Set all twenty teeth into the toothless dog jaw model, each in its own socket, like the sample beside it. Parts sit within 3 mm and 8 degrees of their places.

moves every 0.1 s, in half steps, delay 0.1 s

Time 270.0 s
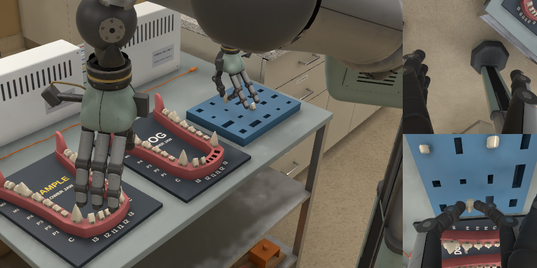C533 R528695611499600500575500434011t500484645i523599633m500513647r477595636e584575616 L473622409501600500518500598126t500576645i523426647m500426647r477426647e512533350

R481460403e478498500
R479478402500502500500
R479492402500504500500
R483500402500504500500
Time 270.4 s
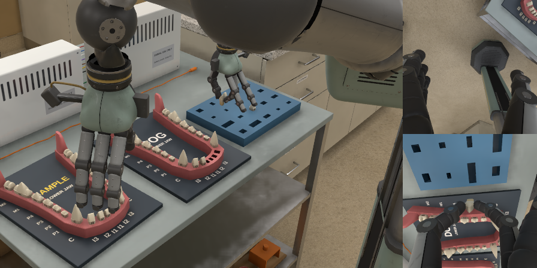C533 R523688591499600501574501433011t500484645i523599633m500513647r477595636e582574616 L473623409501600500518500598126t500576645i523426647m500426647r477426647e512533350

R481498401
R481498403499502502500
R481500401
R481506401502502501500e420536474
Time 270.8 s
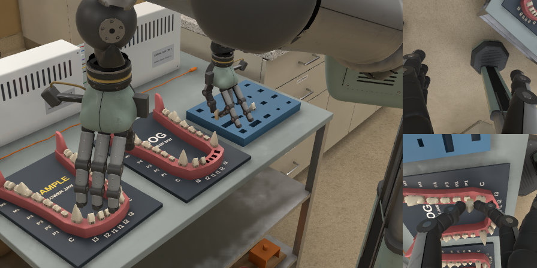C533 R519688569498600501573502431011t500484645i523599633m500513647r477595636e570580614 L473623409501600500518500598126t500576645i523426647m500426647r477426647e512533350

R480514405502502501500e415538466
R481528409502502501500e417544458
R485540420502502501500
R490544436
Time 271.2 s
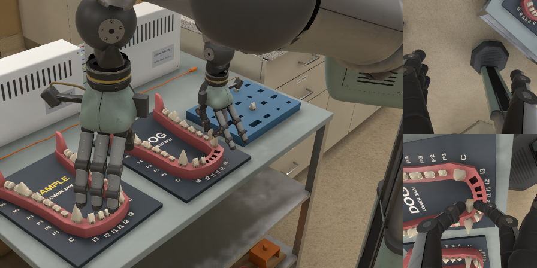C533 R515693549498600502572503430011t500484645i523599633m500513647r477595636e553589606 L473623409501600500518500598126t500576645i523426647m500426647r477426647e512533350

R496540460499502502500
R500530483
R501518496
R502508501
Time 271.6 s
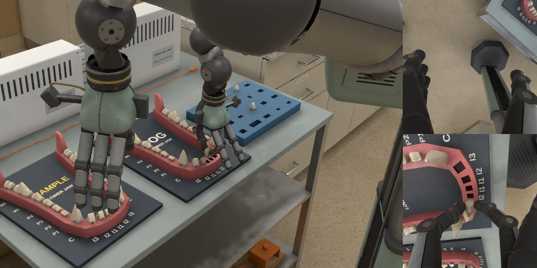C533 R514700541497600502571504429011t500484645i523599633m500513647r477595636e546597600 L473623409501600500518500598126t500576645i523426647m500426647r477426647e512533350

hold
hold
hold
R502500501502500501500
R504504501507500503500
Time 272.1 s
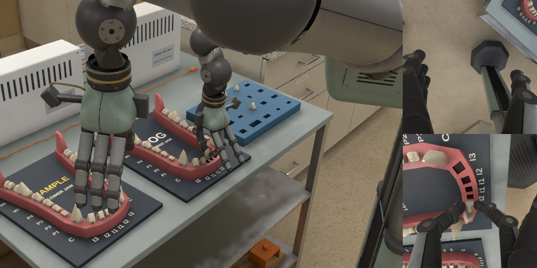C533 R514701541497600502571504430011t500484645i523599633m500513647r477595636e546597600 L473623409501600500518500598126t500576645i523426647m500426647r477426647e512533350

R504508501508500501500
R503508499
R502506501
R502506501
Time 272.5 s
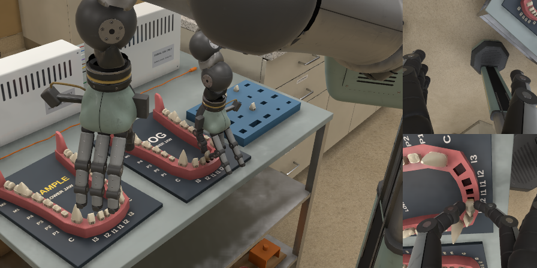C533 R514703542497600506571507430011t500484645i523599633m500513647r477595636e544599598 L473623409501600500518500598126t500576645i523426647m500426647r477426647e512533350

R502508501
R503510499
R503510499
R502510501
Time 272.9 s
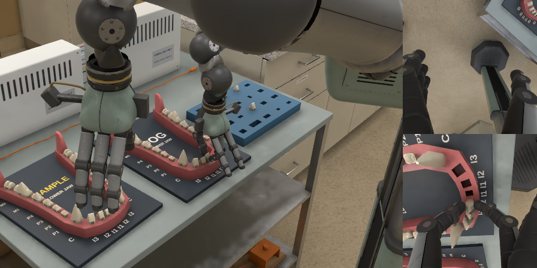C533 R514705542497600506571507430011t500484645i523599633m500513647r477595636e545600597 L473623409501600500518500598126t500576645i523426647m500426647r477426647e512533350

R502508501
hold
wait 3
Rt500501499m500498499r500502499
R502496501t500501500m500499500r500501500
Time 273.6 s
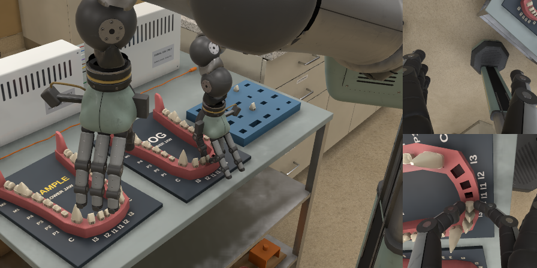C533 R514706542497600506571507430011t500484645i523599633m500513647r477595636e545601597 L473623409501600500518500598126t500576645i523426647m500426647r477426647e512533350

Rt500499500m500501500
Rm500501500
R503496499t500499500m500501500
R503494499t500498500m500501500
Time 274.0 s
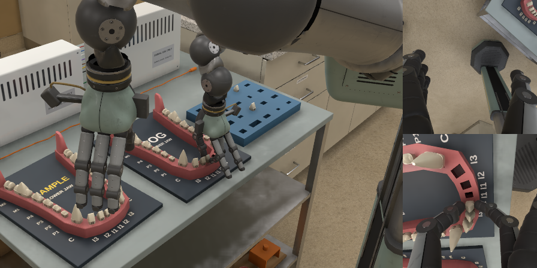C533 R514706542497600506571507430014t500483645i523599633m500515647r477595636e545600597 L473623409501600500518500598126t500576645i523426647m500426647r477426647e512533350

R502488501t500495500m500504500
R500478504t500497500i500501499r500503497
R504460517i500503498r500506495
R508446535500498500500i500503497m500501499r500504497
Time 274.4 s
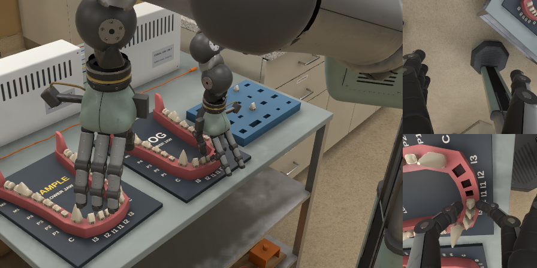C533 R514703542497600506571507430020t500480646i523599633m500517647r477595636e545599598 L473623409501600500518500598126t500576645i523426647m500426647r477426647e512533350

R511448562i500503497r500504497
R516462583498498499500r500504496
R517478596r500504496
R518490601496498499500i500501499
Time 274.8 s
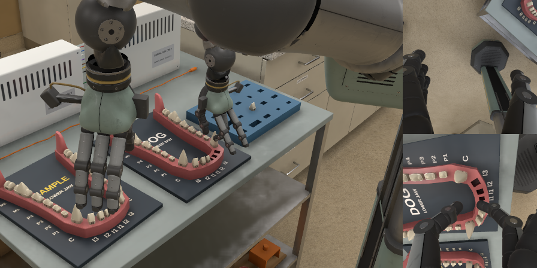C533 R516693554497600506572507431021t500480646i523602630m500518646r477598633e554590606 L473623409501600500518500598126t500576645i523426647m500426647r477426647e512533350

R519498603r500503498
R517500603498498499500r500502498
R517498603498498499500r500504496
R518498601498498499500r500504497
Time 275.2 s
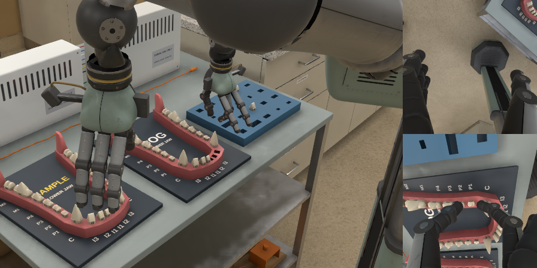C533 R519692577498600504573504432021t500480645i523602629m500518646r477599632e571582613 L473623409501600500518500598126t500576645i523426647m500426647r477426647e512533350

R519500603
R519500603498498499500
R519498603498498499500
R517498603498498499500
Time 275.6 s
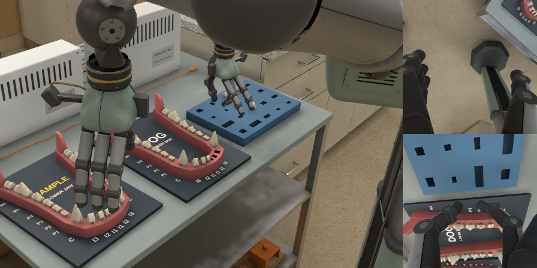C533 R522693599498600502574503433021t500480646i523602629m500518646r477603629e581576615 L473623409501600500518500598126t500576645i523426647m500426647r477426647e512533350

R517498603
R518502601498498499500
R518512601
R517524592501498498500e477510498
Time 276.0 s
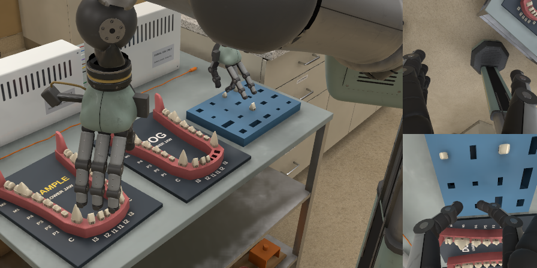C533 R526693622499600501575501434021t500480646i523602629m500518646r477603629e584574616 L473623409501600500518500598126t500576645i523426647m500426647r477426647e512533350

R516534578501498498500e467518496
R509534557e465524496
R508530531500500500500
R502518511
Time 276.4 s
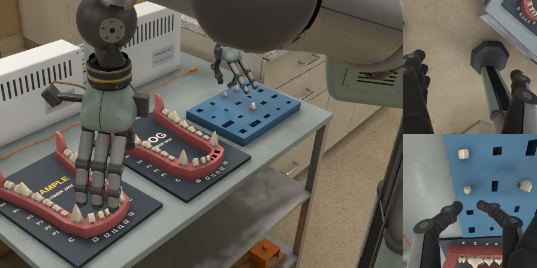C533 R529700640500600500576500435021t500480646i523602629m500518646r477603629e579578615 L473622409501600500518500598126t500576645i523426647m500426647r477426647e512533350

hold
hold
hold
R501498498
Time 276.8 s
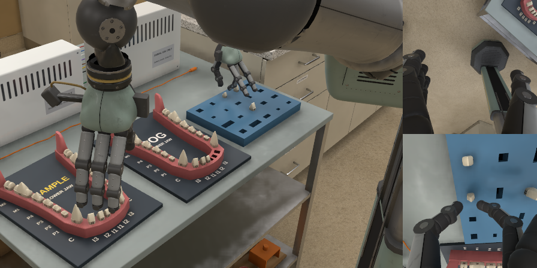C533 R529703641500600500576500435021t500480646i523602629m500518646r477603629e577579615 L473623409501600500518500598126t500576645i523426647m500426647r477426647e512533350

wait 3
R501498496
hold
hold
R501510496
R502522494
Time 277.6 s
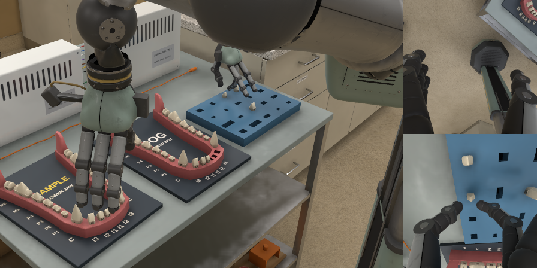C533 R529703641500600500576500435021t500480646i523602629m500518646r477603629e577579615 L473623409501600500518500598126t500576645i523426647m500426647r477426647e512533350

R504530495
R503530497t500503499m500499500
R501522498t500506499m500496500
R501512498
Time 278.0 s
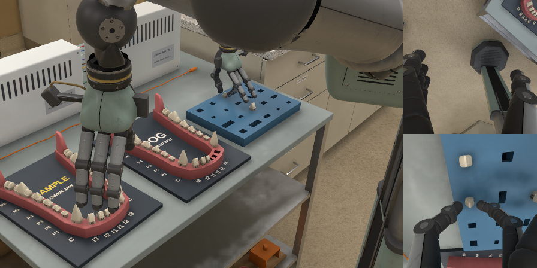C533 R529709641500600500576500435021t500480645i523602629m500518646r477603629e575583614 L473623409501600500518500598126t500576645i523426647m500426647r477426647e512533350

R503504499t500505500m500496500
Rt500504500m500498500
Rt500502500m500501500
Rt500501499i500498502m500496498r500498502
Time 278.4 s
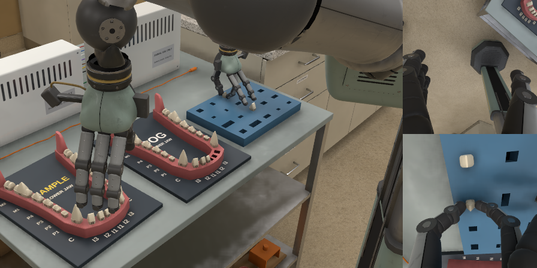C533 R529710641499600500576500435013t500485645i523602629m500515647r477603629e574584613 L473623409501600500518500598126t500576645i523426647m500426647r477426647e512533350

Ri500496503r500496503
Ri500495504m500495499r500496503
Rt500501500i500495504r500497503
Rm500496499r500497503
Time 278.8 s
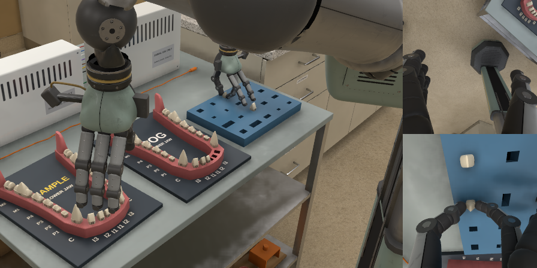C533 R529711641499600500576500435012t500485644i523599632m500515646r477599632e574584613 L473623409501600500518500598126t500576645i523426647m500426647r477426647e512533350

hold
Rm500497499r500499501
hold
R501498498
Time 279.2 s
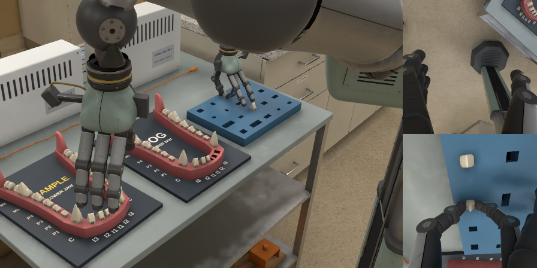C533 R529711641500600500576500435012t500485644i523596634m500515646r477597634e574584613 L473623409501600500518500598126t500576645i523426647m500426647r477426647e512533350

R501498496
R501496496
R501492498
R503486499
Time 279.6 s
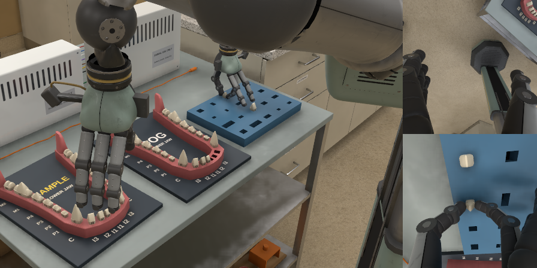C533 R529710640500600500576500435012t500485645i523596634m500515646r477597634e574584613 L473623409501600500518500598126t500576645i523426647m500426647r477426647e512533350

R503482499
R501480498
R500476494
R501460485
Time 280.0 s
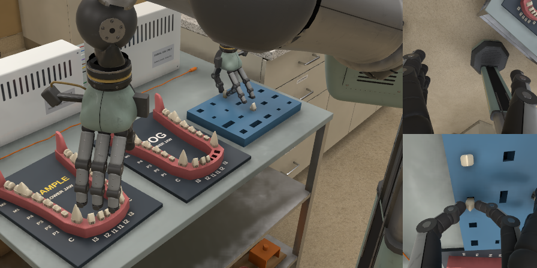C533 R529707640500600500576500435012t500485645i523596634m500515646r477597634e575582614 L473622409501600500518500598126t500576645i523426647m500426647r477426647e512533350

R499446470
R494436447500498500500
R492434424
R489444410500498500500
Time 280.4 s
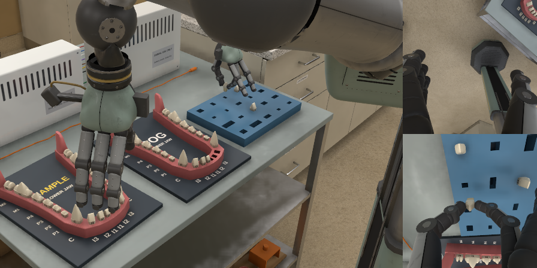C533 R528697634500600500576500435012t500485645i523596634m500515646r477597634e582575616 L473622409501600500518500598126t500576645i523426647m500426647r477426647e512533350

R487460403
R486478401500498500500
R488492401500498500500
R488498401499498502500
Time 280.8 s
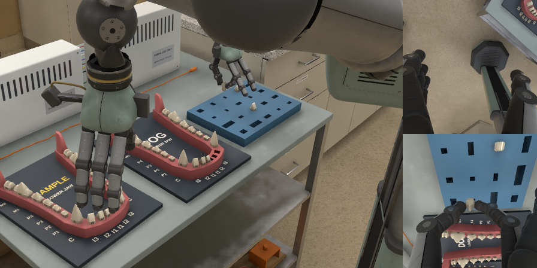C533 R525688614499600501577501436012t500485645i523596634m500515646r477597634e586572616 L473623409501600500518500598126t500576645i523426647m500426647r477426647e512533350

R488498401499498502500
R488498401500498500500
R488498401500498500500e455518496
R488500401500498500500e449520494
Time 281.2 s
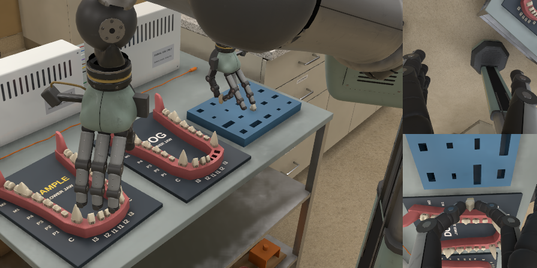C533 R522688593499600501578502437012t500485645i523596634m500515646r477597634e581575616 L473623409501600500518500598126t500576645i523426647m500426647r477426647e512533350

R487498403502496501500e446526490
R488498401e439530486
R488500400499498502500e431532479
R490506402
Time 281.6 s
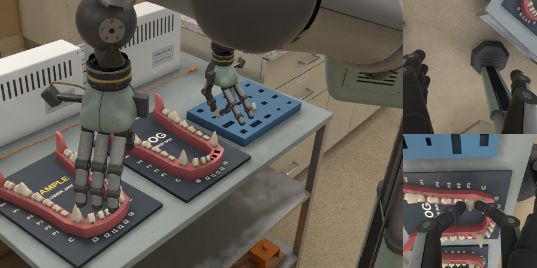C533 R520688571498600502579503439012t500485645i523596634m500515646r477597634e569580613 L473623409501600500518500598126t500576645i523426647m500426647r477426647e512533350

R489516404500498500500
R489528415502498501500
R492540431
R495544456
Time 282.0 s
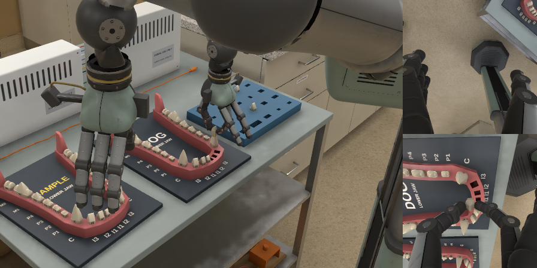C533 R517692551497600502580503440012t500485645i523596634m500515646r477597634e554589607 L473623409501600500518500598126t500576645i523426647m500426647r477426647e512533350

R499540474500498500500
R502528490
R503518497
R502508501
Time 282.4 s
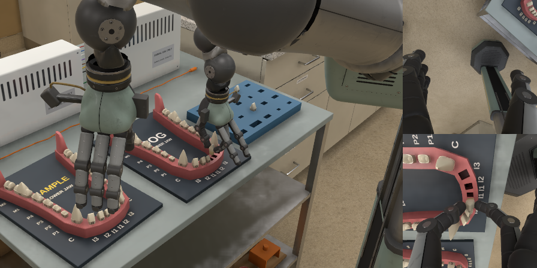C533 R516700544498600502580503440012t500485645i523596634m500515646r477597634e549596602 L473623409501600500518500598126t500576645i523426647m500426647r477426647e512533350

hold
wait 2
R502498501
hold
R503498503
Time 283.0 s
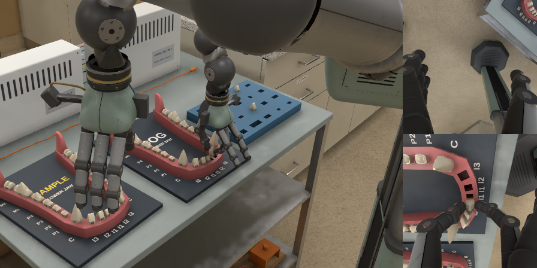C533 R516701544498600502580503440012t500485645i523596634m500515646r477597634e549596602 L473623409501600500518500598126t500576645i523426647m500426647r477426647e512533350

hold
hold
hold
R502502501501500503500
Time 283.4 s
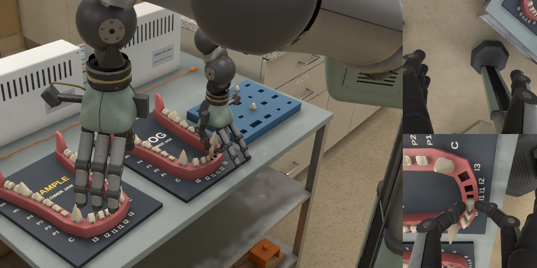C533 R516701545497600502580503440012t500485645i523596634m500515646r477597634e549596602 L473623409501600500518500598126t500576645i523426647m500426647r477426647e512533350

R502506501505502508500
R504506500505502508500
R504506500
R503508499
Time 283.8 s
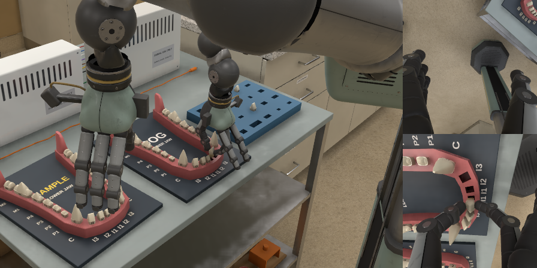C533 R516702545493600505579508440012t500485645i523596634m500515646r477597634e550597602 L473623409501600500518500598126t500576645i523426647m500426647r477426647e512533350

R502508501
R502508501
R502508501
R503510499
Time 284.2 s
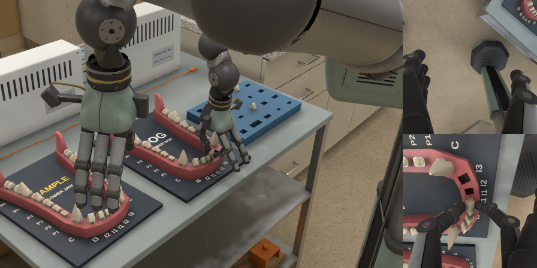C533 R516704545493600505579508440012t500485645i523596634m500515646r477597634e550598601 L473623409501600500518500598126t500576645i523426647m500426647r477426647e512533350

R503510499
R502508501
hold
hold
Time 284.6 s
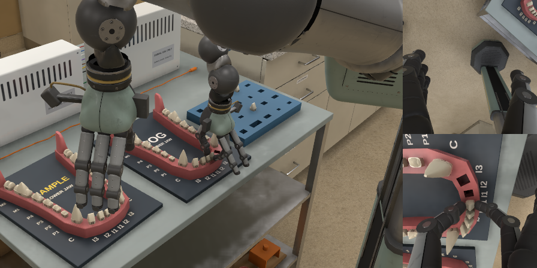C533 R516706545493600505579508440012t500485645i523596634m500515646r477597634e550599601 L473623409501600500518500598126t500576645i523426647m500426647r477426647e512533350

hold
Rm500499500
R503496499t500501500m500499500
Rt500499500m500501500
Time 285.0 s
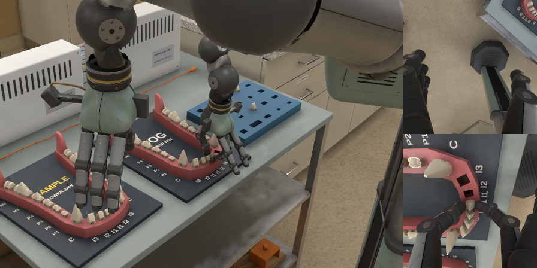C533 R516706545493600505579508440012t500485645i523596634m500515646r477597634e550599601 L473623409501600500518500598126t500576645i523426647m500426647r477426647e512533350

hold
R502496501t500498500m500501500
R502494501t500498500m500502500
R502486501t500495500i500501499m500503500r500501499
